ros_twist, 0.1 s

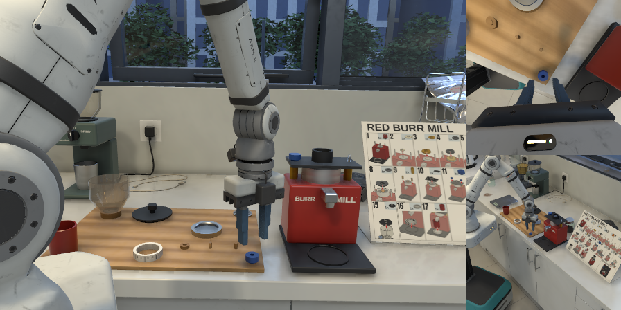R 437 240 866, 1 0 -100, 99 15 1, 38. Base. Camera 154 -308 1158, 39 90 -21, 92 -39 2

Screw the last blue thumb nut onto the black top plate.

twist: {linear: {x: -0.001, y: 0.005, z: -0.042}, angular: {x: 0.00, y: 0.00, z: 0.00}}
gripper: {position: 0.038}
cmd_vel: {linear: {x: 0.000, y: 0.000}, angular: {z: 0.00}}
